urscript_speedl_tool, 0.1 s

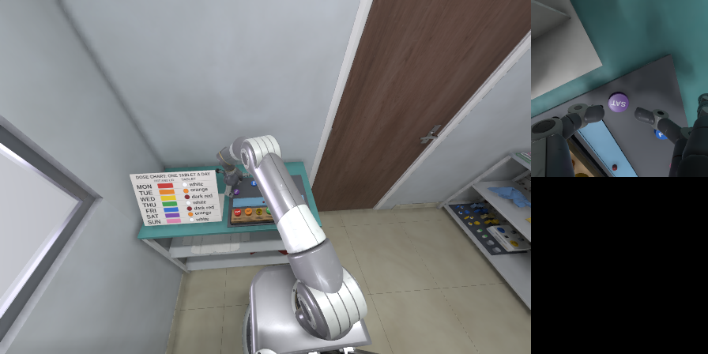R -184 874 656, 2 100 5, 40 -5 92, 45, tips 0 -35 158, 30 124 157, 0 33 160, -30 125 157. Base. Camera 921, 0 76 65, 100 0 0

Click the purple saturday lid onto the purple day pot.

speedl(in_tool([-0.004, -0.001, 0.076, 0.00, 0.00, 0.00]), a=5)
rq_move(182)
set_thumb([0.000, 0.009, 0.000])
set_index([0.000, 0.000, 0.000])
set_middle([0.000, -0.018, 0.000])
set_ring([0.000, 0.000, 0.000])
set_base([0.000, 0.000, 0.00])
